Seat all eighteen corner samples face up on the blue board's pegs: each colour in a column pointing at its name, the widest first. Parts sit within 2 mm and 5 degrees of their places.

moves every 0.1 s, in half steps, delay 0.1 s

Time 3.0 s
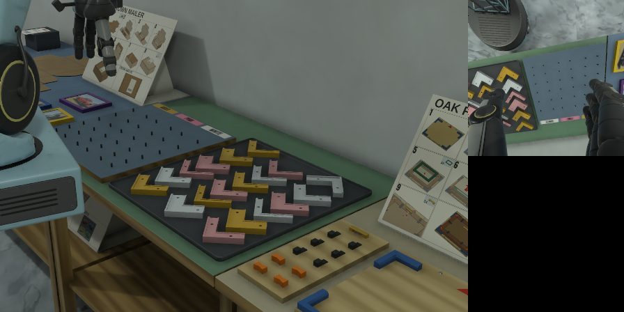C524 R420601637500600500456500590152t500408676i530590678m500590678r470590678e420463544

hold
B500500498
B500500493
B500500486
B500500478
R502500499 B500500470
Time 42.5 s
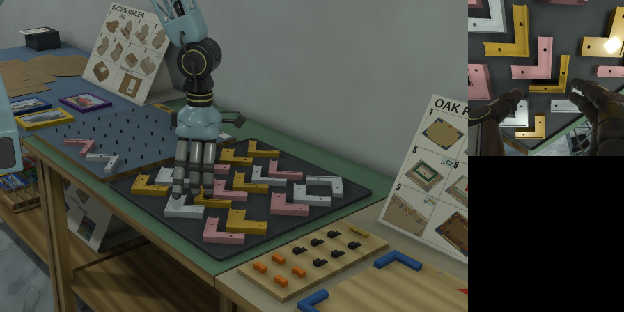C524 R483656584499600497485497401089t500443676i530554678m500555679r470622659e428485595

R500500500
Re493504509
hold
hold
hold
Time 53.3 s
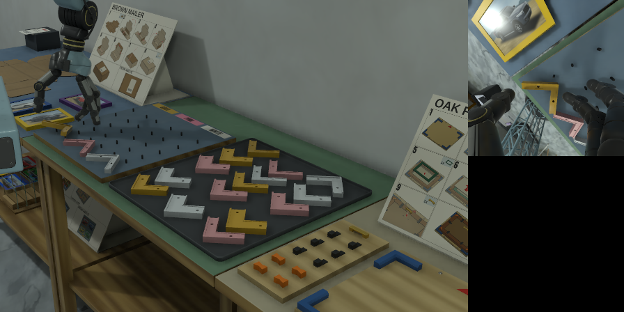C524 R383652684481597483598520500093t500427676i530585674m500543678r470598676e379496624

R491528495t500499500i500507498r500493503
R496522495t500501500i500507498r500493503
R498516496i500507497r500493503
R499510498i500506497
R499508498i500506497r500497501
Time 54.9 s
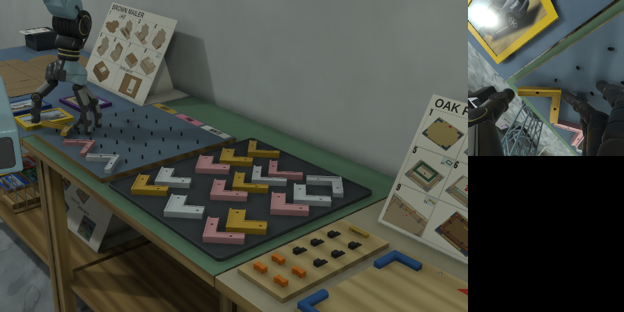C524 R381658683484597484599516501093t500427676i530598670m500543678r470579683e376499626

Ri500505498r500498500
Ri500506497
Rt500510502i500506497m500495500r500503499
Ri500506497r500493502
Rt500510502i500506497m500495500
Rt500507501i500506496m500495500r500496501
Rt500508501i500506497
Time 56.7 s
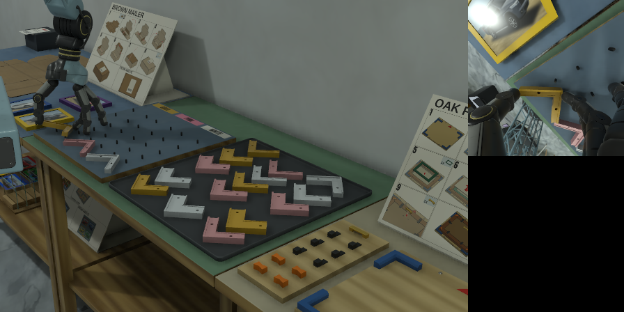C524 R381658683484597483599517501080t500437678i530615662m500541679r470576683e376499626

R502478499r500498500
R502476499i500502499m500493499r500499500
R500478500t500505501i500502499
R500480500t500506500
R500484500
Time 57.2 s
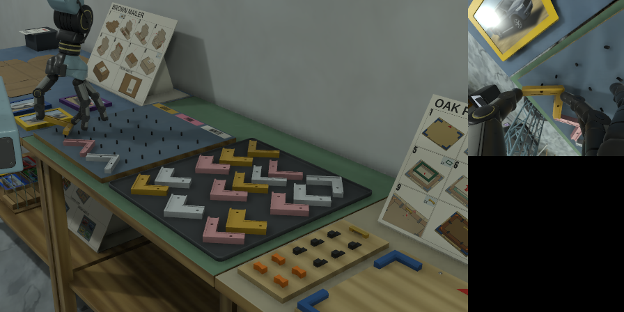C524 R381654683483597483598518501073t500442679i530617661m500538679r470572684e377496624

R500490500
hold
hold
hold
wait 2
Rt500495497i500467518m500499499r500553473
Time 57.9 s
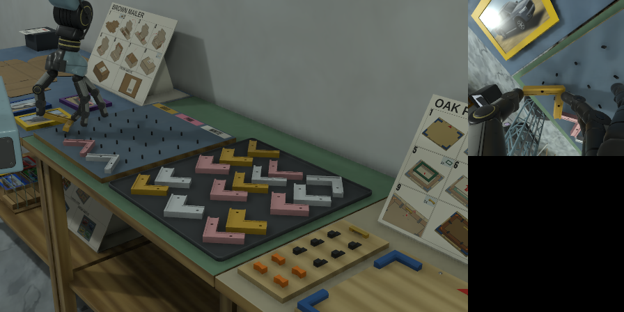C524 R381651683483597483598518501072t500444679i530618660m500539679r470572684e377495623

R499498498i500463518
R499496498i500467513
R500496500i500481504
R502496499i500487501
Ri500488500
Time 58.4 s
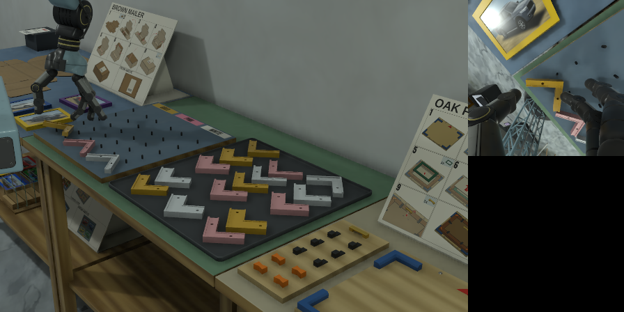C524 R381651683483597483598518501075t500440676i530579678m500538678r470623658e377495623

Ri500489500
Ri500489500
Ri500489500
Rt500502500i500499500m500516500
Rt500504500i500494500m500517500
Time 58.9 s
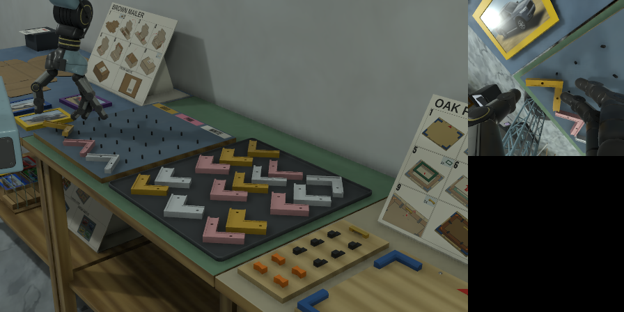C524 R381651683483597483598518501076t500439676i530561678m500538678r470624657e377494623

hold
Rt500502500
hold
hold
R502500499501492502500
R504500498502480504500
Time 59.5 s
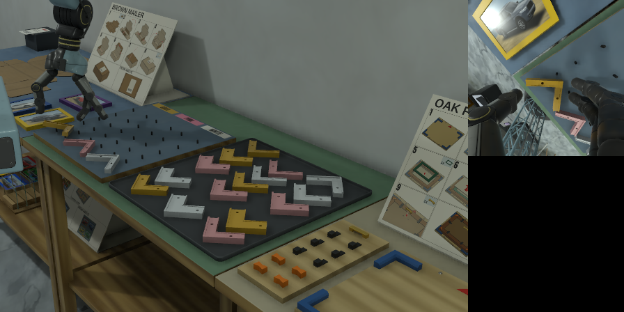C524 R381651683483597483598518501089t500442676i530556678m500555678r470624657e377494623

R507500495503464507500
R508500492505448511500
R511500491507432517500
R515500489510422518500
R516502487514416518500e547500493
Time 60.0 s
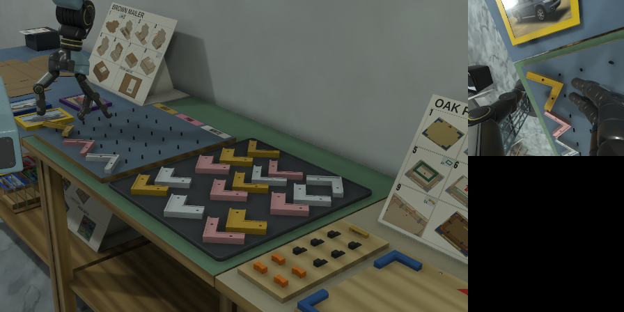C524 R383651682482596480590525537089t500442676i530556678m500555678r470624657e383495623

R515502485519414518500
R515502485521414517500
R517500488522418516500
R512502488522428515500
R511500491521440513500
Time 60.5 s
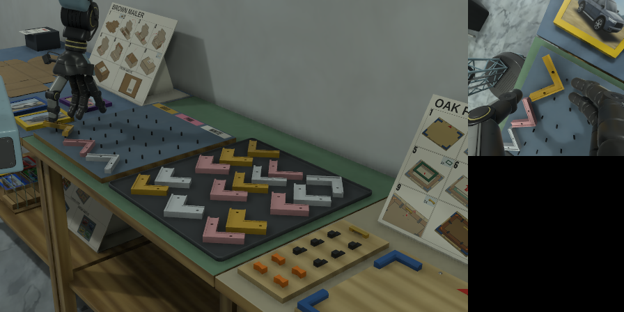C524 R387651678483597481536524590089t500442676i530556678m500555678r470624657e397494619

R509500492517458508500
R507500495511474506500
R501500497505488502500
R499500498503496501500
hold
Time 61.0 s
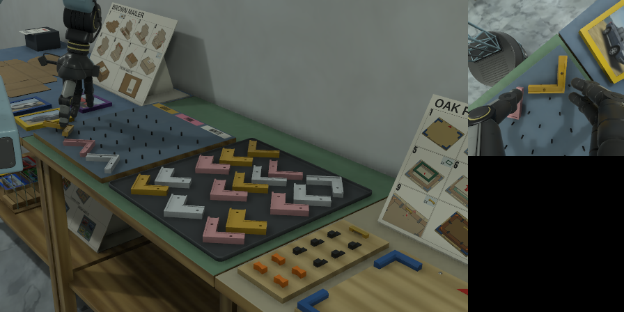C524 R388652677481597487501513599089t500442676i530556678m500555678r470624657e405493615

hold
hold
hold
Rt500492500i500493500m500493500r500502498
hold
Rt500492500i500493500m500493500
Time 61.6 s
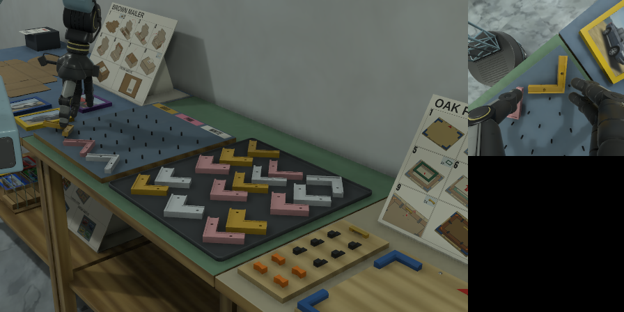C524 R388652677481597488501513599089t500441676i530554678m500554678r470625657e405492615

Rt500494500i500494500m500494500
Rt500495500i500494500m500495500
Rt500495500i500495500m500496500
Rt500495500
Rt500496500
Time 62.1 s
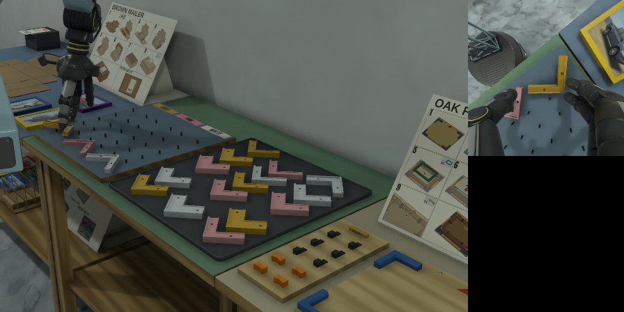C524 R388652677481597488501513599090t500431676i530544678m500544678r470626655e405492615

Rt500496500m500499500
Rt500496500
Rt500496500
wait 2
R502506510
R502512519499500503500
R498518520
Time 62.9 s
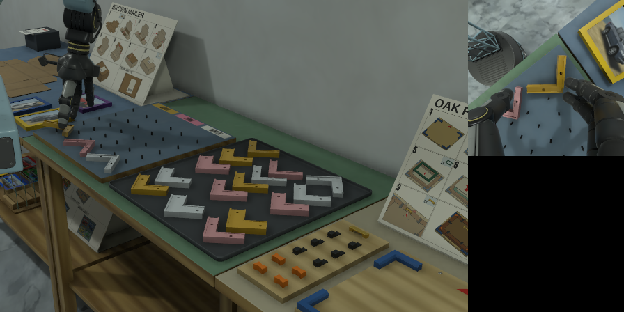C524 R388652678481597488501513599095t500424676i530543678m500543678r470626655e405493616

R497520514499500503500
R496520506
R496522500
R496520495
R497512497
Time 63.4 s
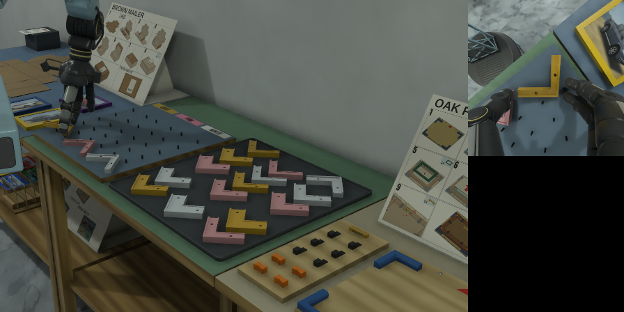C524 R387658680480597487501514599095t500424676i530543678m500543678r470626655e407498619

R499506498
R499504498
R499504498
hold
hold
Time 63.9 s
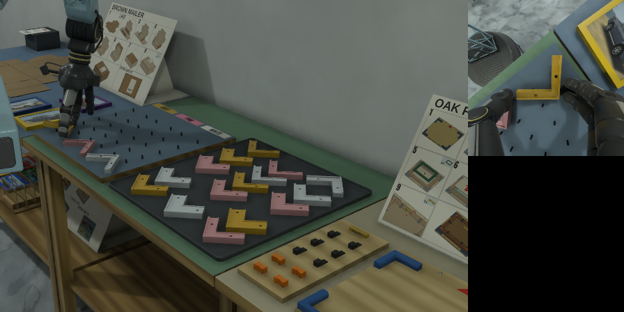C524 R387659680480597487501513599095t500424676i530543678m500543678r470626655e407499620

Rm500499500
hold
hold
Rm500499501
R499502498
hold
Rm500499500
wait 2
Rt500511502i500496501m500496500
Rm500495500
Rt500511501i500496500
Rt500507501i500495500
Rt500506500i500495500
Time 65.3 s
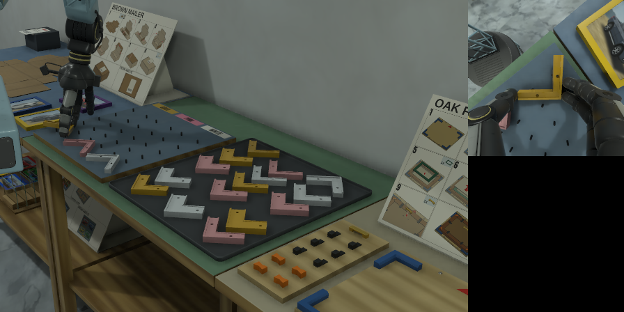C524 R387659680480597488501513599085t500434678i530539679m500541679r470626655e407499620

Rt500508500i500494500
Rt500509500i500495499
Rt500510500
Rt500511500
Rt500512500i500494499m500496500
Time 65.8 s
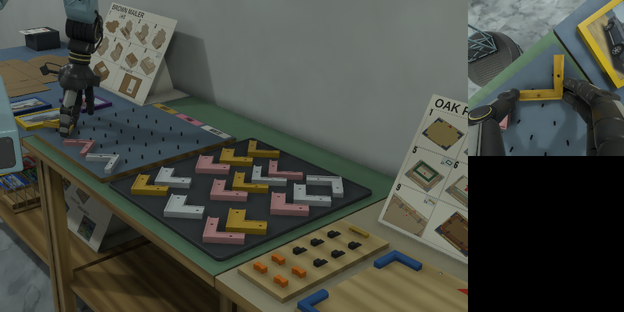C524 R387659680480597488501513599081t500438678i530540679m500542679r470626655e407499620

Rt500512500
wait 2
R500500500
R500498500
R498490501
R498484501
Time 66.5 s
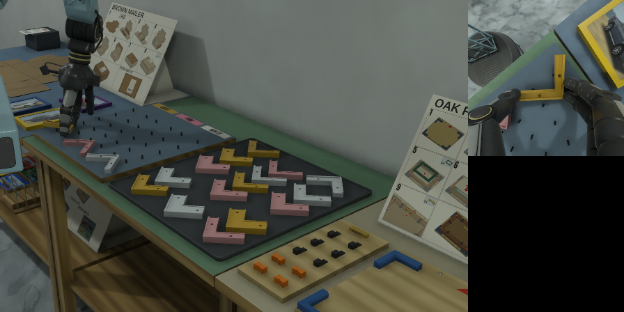C524 R387659680480597487501513599081t500439677i530541679m500543679r470626655e407499620

R500476500t500506499
R502476499t500507500
R502476499t500509500m500495500
R500480500t500512500m500496500
R500486500
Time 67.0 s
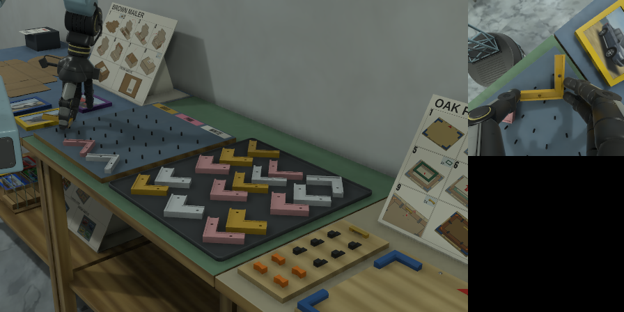C524 R387654680480597487501513599081t500439677i530541679m500544679r470626655e406496618

R500492500t500512500
hold
R500498500
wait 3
R498500496503502497500
R498500494506506493500
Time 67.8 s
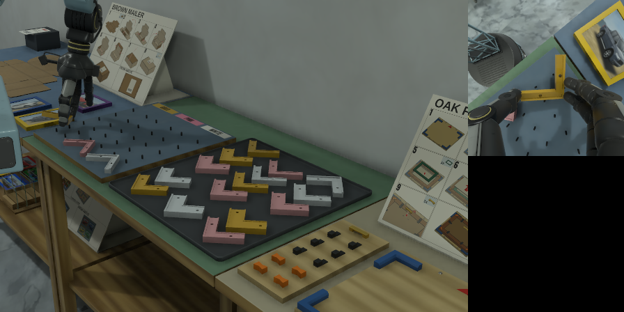C524 R387652680480597487501513599081t500441677i530542679m500545680r470626655e406495617

R495500489512510486500
R494500485517514479500
R493498483521516478500
R493498483521516478500
R496498486516514482500
